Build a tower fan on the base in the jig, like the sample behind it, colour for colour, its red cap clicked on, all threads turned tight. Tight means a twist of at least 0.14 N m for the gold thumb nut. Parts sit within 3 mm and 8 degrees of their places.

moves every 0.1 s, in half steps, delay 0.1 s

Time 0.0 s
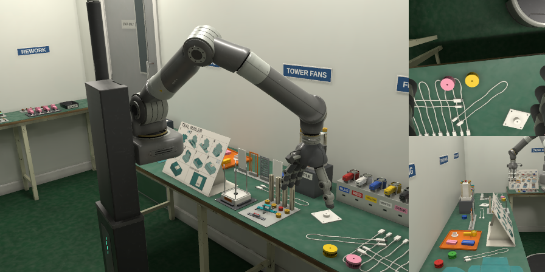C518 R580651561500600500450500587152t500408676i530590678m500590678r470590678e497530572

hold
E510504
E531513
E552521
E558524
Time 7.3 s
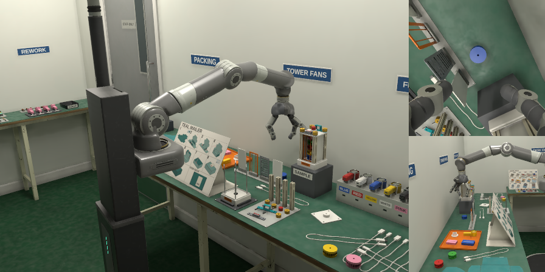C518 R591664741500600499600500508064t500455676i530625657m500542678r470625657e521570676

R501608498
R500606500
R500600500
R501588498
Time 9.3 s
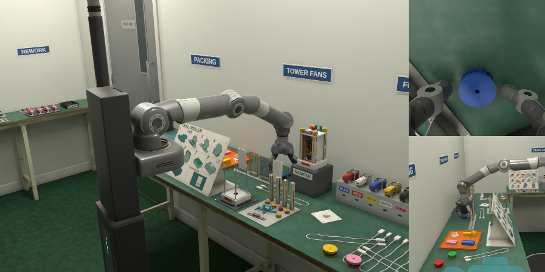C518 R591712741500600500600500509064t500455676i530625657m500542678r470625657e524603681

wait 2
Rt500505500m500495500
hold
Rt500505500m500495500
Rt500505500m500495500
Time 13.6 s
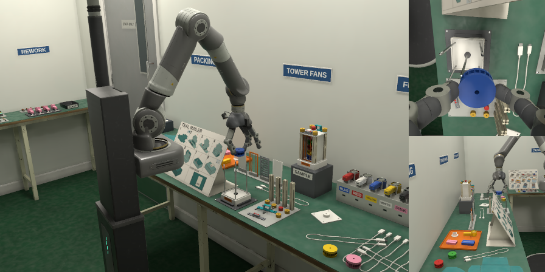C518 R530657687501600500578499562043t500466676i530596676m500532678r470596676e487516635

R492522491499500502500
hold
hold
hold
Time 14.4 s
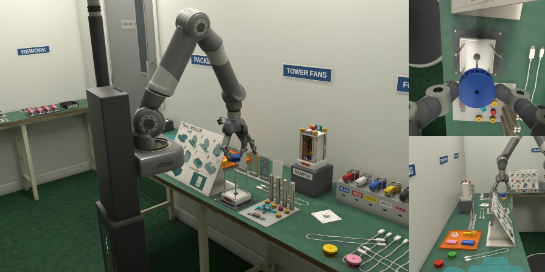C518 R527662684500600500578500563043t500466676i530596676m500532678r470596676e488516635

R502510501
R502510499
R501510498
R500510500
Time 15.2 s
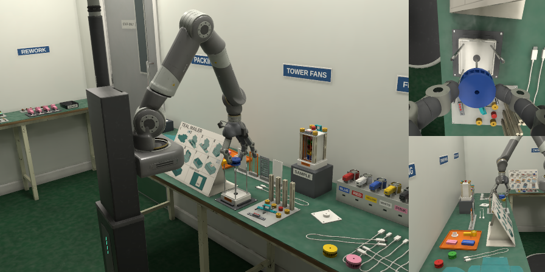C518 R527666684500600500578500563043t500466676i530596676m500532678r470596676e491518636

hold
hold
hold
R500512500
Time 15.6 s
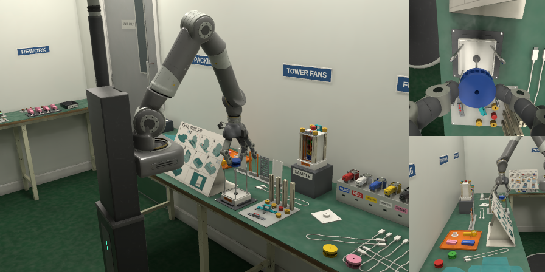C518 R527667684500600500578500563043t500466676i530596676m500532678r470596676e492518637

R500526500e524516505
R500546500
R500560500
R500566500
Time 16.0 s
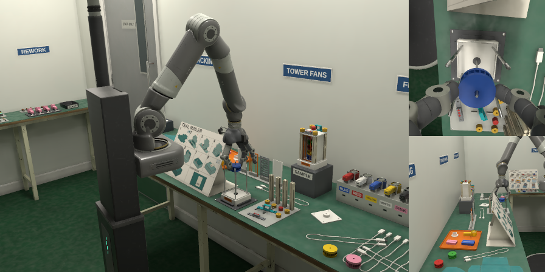C518 R527675684500600500578500563043t500466676i530596676m500532678r470596676e497522638

R500566500
R500560500
R500550500
R500534500
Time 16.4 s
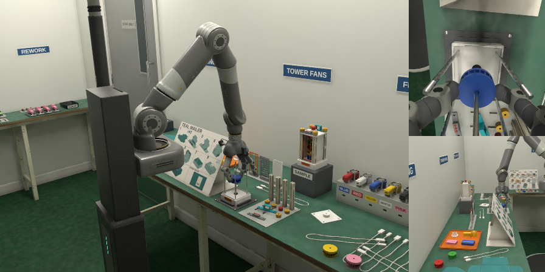C518 R527689684500600500578500563043t500466676i530596676m500532678r470596676e506530646

R500518500
R500508500
hold
hold
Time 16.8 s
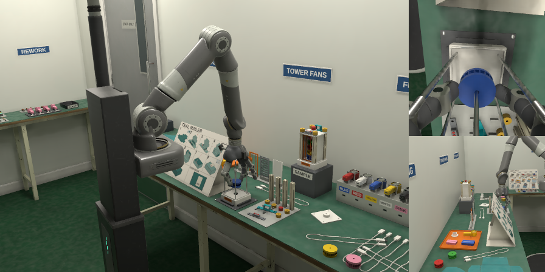C518 R527693684500600500578500563043t500466676i530596676m500532678r470596676e508533650

hold
Rt500505499m500491498
Rt500499500m500499500
Rt500498500m500501500
Rt500498500m500503500
Rt500497500m500504500
Rt500494500i500508496m500506500r500508496
Ri500517491r500517491
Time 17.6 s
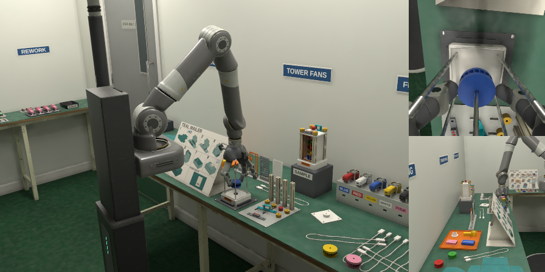C518 R527693684500600500578500563048t500463676i530596676m500534678r470596676e508533650

Ri500517490r500517490
Ri500516489r500516489
Ri500513490r500513490
Ri500510492r500510492
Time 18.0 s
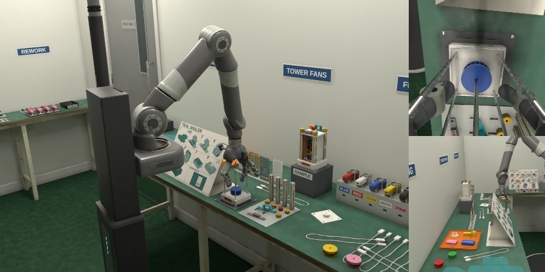C518 R527693684500600500578500563058t500458676i530612667m500539678r470612667e508533650

Ri500506495r500506495
Ri500503497r500503497
hold
Ri500501499r500501499
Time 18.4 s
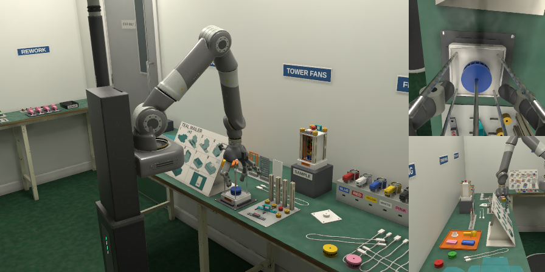C518 R527693684500600500578500563059t500458676i530623658m500540678r470623658e508533650

R498490499t500498500m500502500
R498470499
R501444498m500502500
R501418498
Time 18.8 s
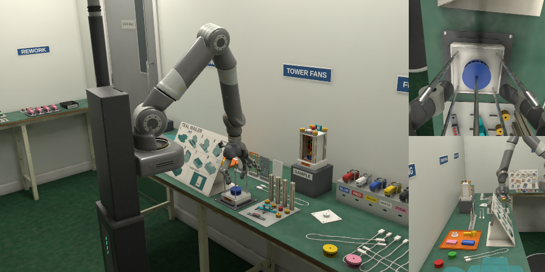C518 R527688684500600500578500563061t500457676i530624657m500541678r470624657e506531648

R503402497
R507398492
R519422470
R540464441e486488448
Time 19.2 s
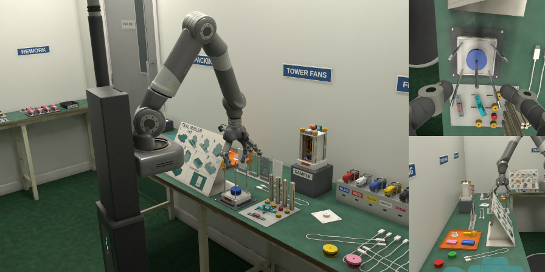C518 R528667682501600500578499563062t500456676i530624657m500542678r470624657e494519637

R555498420e513506450
R561518414499500502500e526514455
R558524415e531518459
R556526416
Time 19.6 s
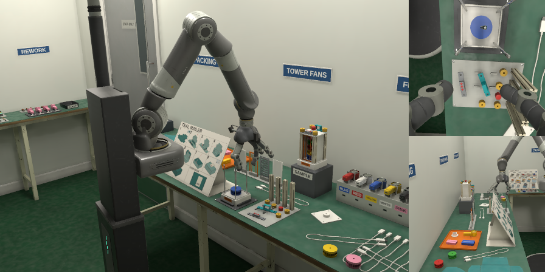C518 R540667665500600500578500563062t500456676i530624657m500542678r470624657e494519627

R556526414
R556526414
R556524416
R556524416
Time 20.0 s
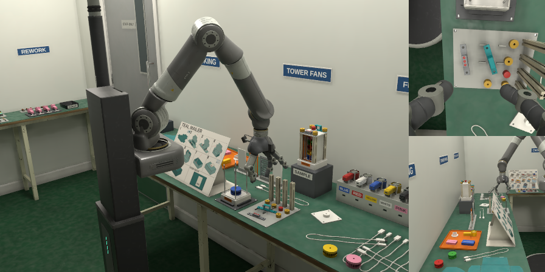C518 R553673646500600500578500563062t500456676i530624657m500542678r470624657e501524617

R556524414
R558524415
R558526417e525538449
R556526416
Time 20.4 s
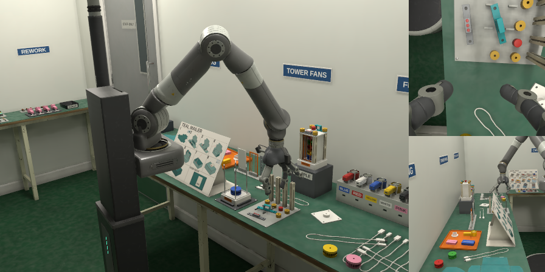C518 R564678630499600500578500563062t500456676i530624657m500542678r470624657e507531607

R556524414
R556524416
R558526417
R558524417
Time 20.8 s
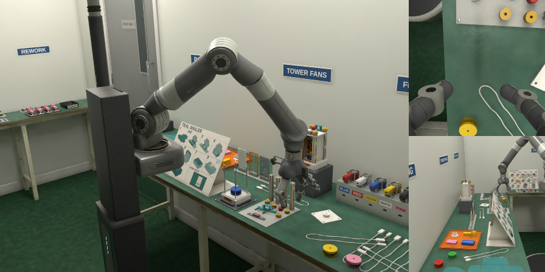C518 R578684609499600500578500563062t500456676i530624657m500542678r470624657e512541596

R556524416
R556526416
R556526416499498498500
R558524417e517564463
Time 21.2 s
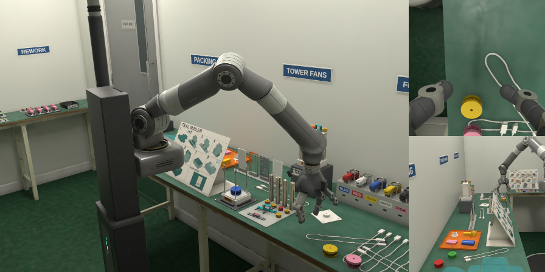C518 R589689592499600500578500563062t500456676i530624657m500542678r470624657e517553588

R555526420
R548530429
R534530448
R519526472
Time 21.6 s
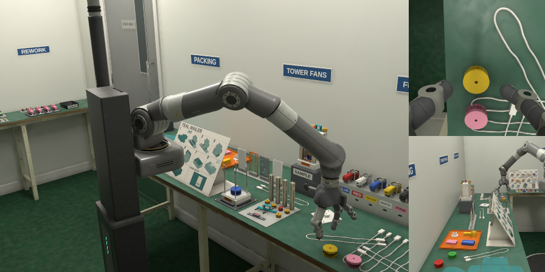C518 R602696573500600500577500564062t500456676i530624657m500542678r470624657e522568581

R507518490
hold
hold
R500498500500500500500
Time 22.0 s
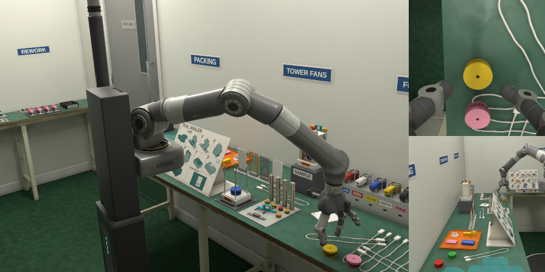C518 R604700571500600500577500564062t500456676i530624657m500542678r470624657e523573580

R500500500
hold
R501506502
R501514502
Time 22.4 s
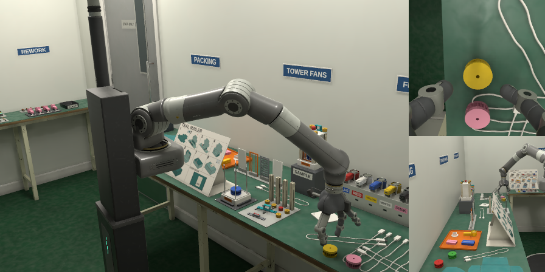C518 R604700571500600500577500564062t500456676i530624657m500542678r470624657e523574580

R502524501
R500530500
R500534500
R499536502
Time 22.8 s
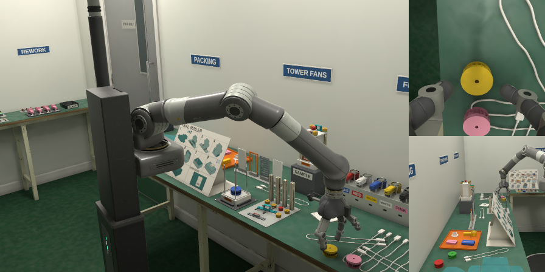C518 R604704571500600500577500564062t500456676i530624657m500542678r470624657e525577580

R500530500
R500522500
R500512500
hold
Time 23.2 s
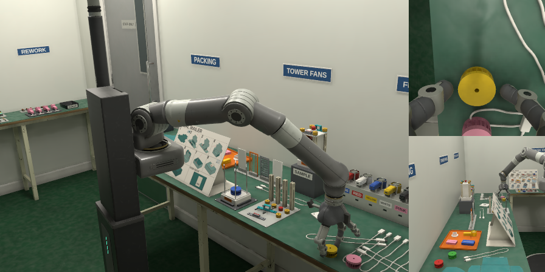C518 R604711571500600500577500564062t500456676i530624657m500542678r470624657e526582580

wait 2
Rt500505500m500495500
hold
Rt500505500m500495500
Rt500505500m500495500
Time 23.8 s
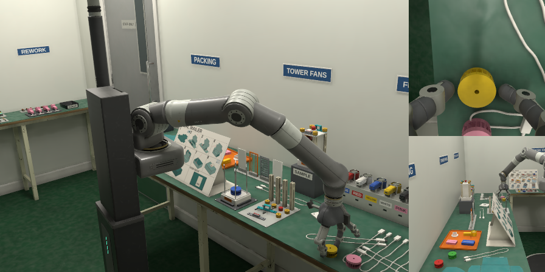C518 R604712571500600500577500564056t500459676i530624657m500539678r470624657e526582580

Rt500505500m500495500
Rt500505500m500495500
Rt500505500m500495500
Rt500502500i500499501m500495499
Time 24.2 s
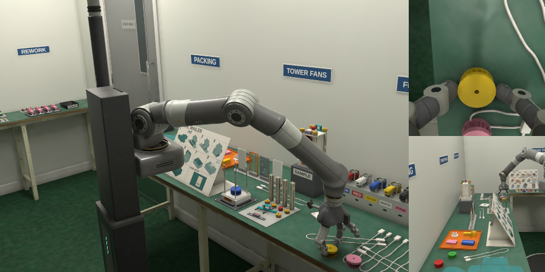C518 R604712571500600500577500564047t500464676i530624657m500534678r470624657e526582580

Rt500506498i500495504m500489497r500495504
Rt500510497i500493506m500483495r500493506
Ri500492506r500492506
Rt500511497i500492506m500483495r500492506
Ri500492506r500492506
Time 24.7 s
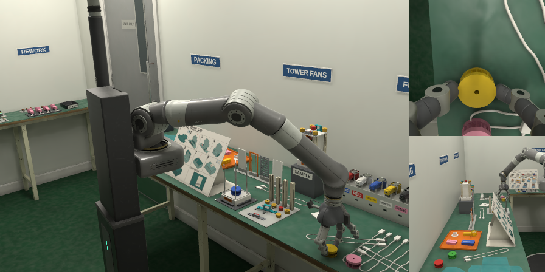C518 R604712571500600500577500564044t500465676i530618662m500532678r470618662e526582580

Ri500492505r500492505
Ri500492505r500492505
R500490500i500492505r500492505
R500472500i500492505r500492505
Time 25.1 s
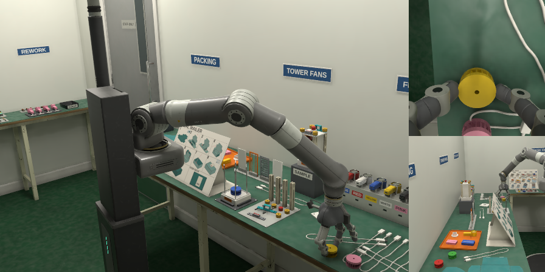C518 R604712571500600500577500564044t500465676i530608669m500532678r470608669e526582580

R490450514i500492504r500492504
R475432534i500491504r500491504
R462430558
R451440573e473416519
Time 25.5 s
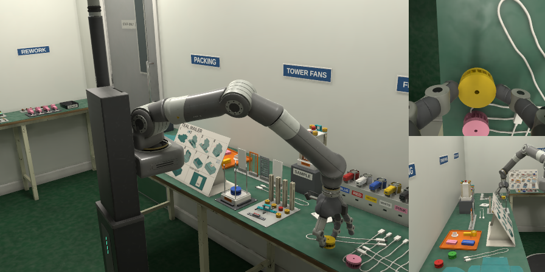C518 R601702574500600500577500564044t500465676i530598674m500532678r470599674e523572581

R445454582e474424524
R442462583e476430531
R441466587e479436536
R441468587e479442537
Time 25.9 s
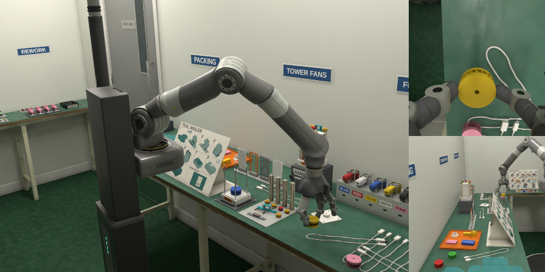C518 R590691592501600500577500564044t500465676i530595676m500532678r470595675e518554587

R441470587
R441470587
R441468587
R441468587
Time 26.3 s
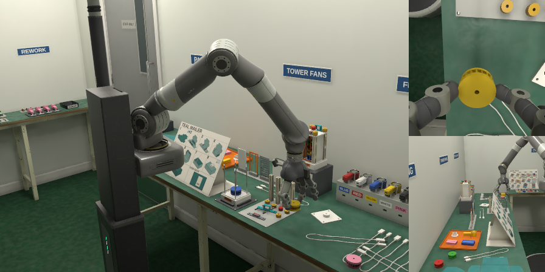C518 R578685609501600500577500564044t500465676i530595676m500532678r470595675e512541597

R441470587
R443470587
R441470587
R441470587e472468540
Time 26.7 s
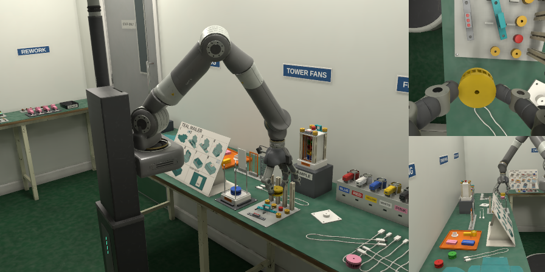C518 R565678628501600500577500563044t500465676i530595676m500532678r470595675e506530608

R442470585e470470537
R442470585e469472541
R441470587e469474541
R441470587
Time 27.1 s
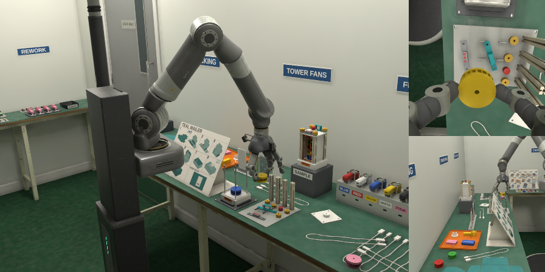C518 R550670650501600500577500563044t500465676i530595676m500532678r470595675e499523618

R441470587
R441472587
R444476586
R448482578
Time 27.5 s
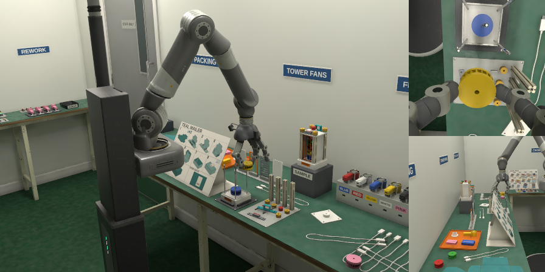C518 R537664669501600500577500564044t500465676i530595676m500532678r470595675e491517627

R459490563
R474500540
R488506519
hold
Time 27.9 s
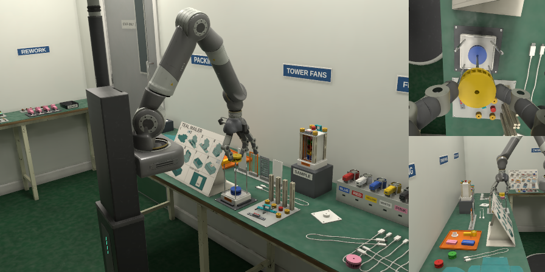C518 R528661683500600499577500564044t500465676i530595676m500532678r470595675e488516634

R500502500
hold
hold
hold
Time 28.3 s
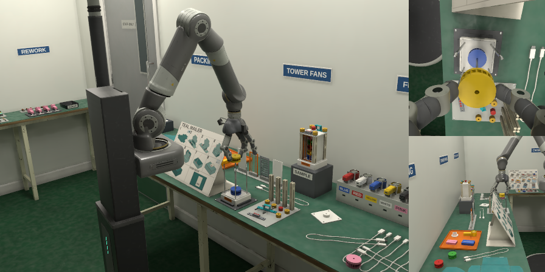C518 R527662684500600500577500564044t500465676i530595676m500532678r470595675e489516635

R500504500
R500510500
R500510500
R500510500
R500510500
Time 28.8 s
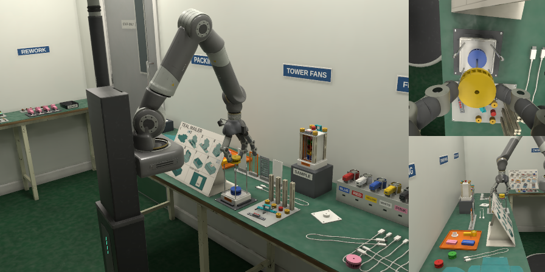C518 R527664684500600500577500564044t500465676i530595676m500532678r470595675e490517635

R500510500
R500510500
R500510500
R500508500
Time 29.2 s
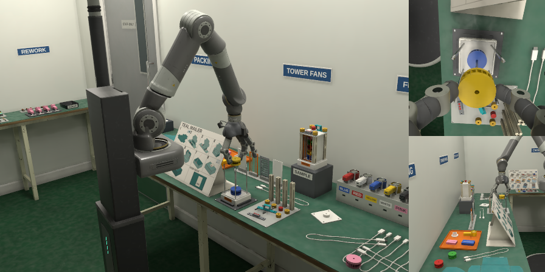C518 R527666684500600500577500564044t500465676i530595676m500532678r470595675e492518636

R500506500
hold
hold
hold
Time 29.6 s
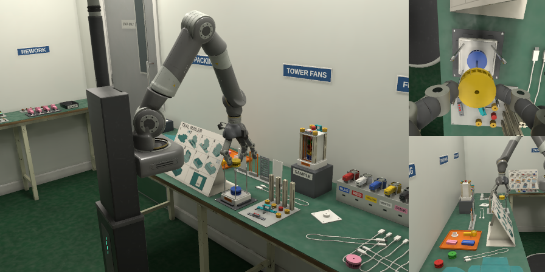C518 R527667684500600500577500564044t500465676i530595676m500532678r470595675e493519636

R500510500
R500526500
R500546500e536524513
R500560500
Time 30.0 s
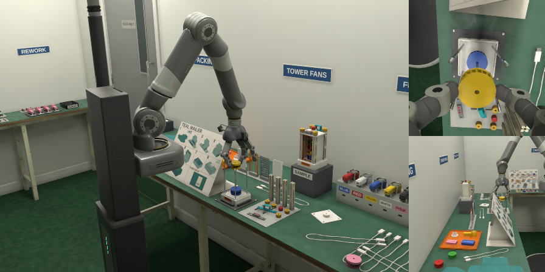C518 R527671684500600500577500564044t500465676i530595676m500532678r470595675e495520637

R500566500
R500566500
R500558500
R500548500
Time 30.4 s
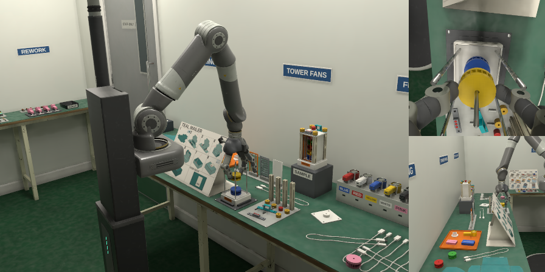C518 R527686684500600500577500564044t500465676i530595676m500532678r470595675e504528644

R498534499
R498520499
R500508500
hold
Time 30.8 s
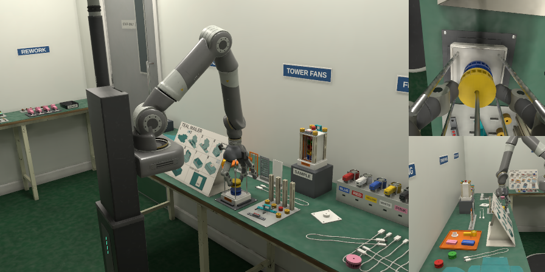C518 R527693684500600500577500564044t500465675i530595676m500532678r470595675e508533649

hold
Rt500508498m500487497
Rt500503499m500496499
Rt500499500m500501500
Rt500498500m500502500
Rt500497500m500503500
Rt500496500m500504500
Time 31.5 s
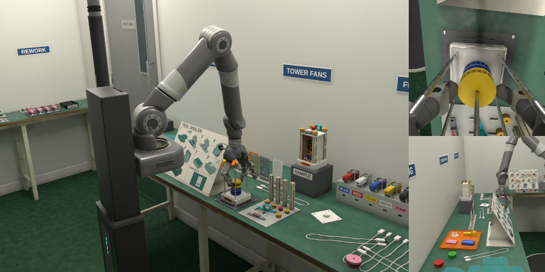C518 R527693684500600500577500564048t500463676i530595676m500535678r470595675e508533649

Rt500494500i500513493m500505500r500513493
Rt500496500i500520489r500517491
Rr500521488
Ri500516489r500513491
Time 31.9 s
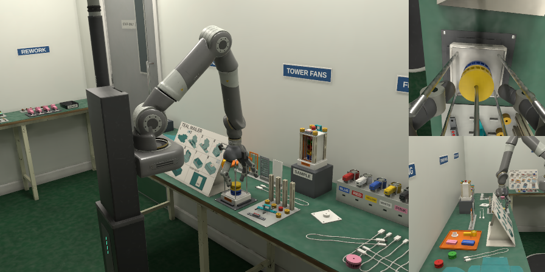C518 R527693684500600500577500564057t500459676i530610668m500539678r470608669e508533649

Ri500511491r500512491
Ri500509493
Rr500506495
hold
